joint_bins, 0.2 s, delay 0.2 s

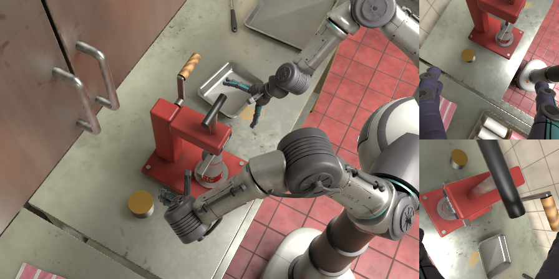R joints 118 2 44 98 53 30 -43, 416 35 422, 59 33 -74, 81 -26 53, 83, tips 0 -64 87, 8 64 88, -8 67 86. L joints 144 16 -42 90 53 -67 -42, 355 340 515, 36 -43 -83, -85 -51 -11, 83, tips 0 50 96, 8 -49 97, -8 -49 97. Torso joints 635. Camera 127 614 1403, 26 -41 -88, -83 -56 2

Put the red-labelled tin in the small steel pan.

112 148 143 142 99 141 155 255 128 128 128 128 128 127 128 128 127 117 109 126 127 132 138 159 255 128 128 128 128 128 128 128 128 128 128
